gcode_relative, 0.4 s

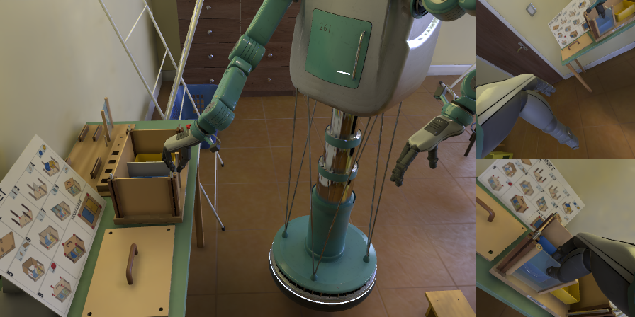R 579 -192 883, 8 -15 -99, 73 -66 16, 0, tips 16 38 124, 25 51 126, 7 53 125. L 293 379 1041, 0 1 -100, -97 26 0, 96, tips 15 12 123, 21 -106 124, 4 -106 125. Base. Camera 1093 662 1597, -55 -61 -57, -74 67 -1

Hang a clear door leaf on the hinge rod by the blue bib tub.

T1 G91 G1 X-0.2 Y0.3 Z-2.4
T1 M100 (thumb) -1.6 -13.9 4.1
T1 M100 (index) 2.1 7.8 2.6
T1 M100 (middle) 0.4 6.5 2.8
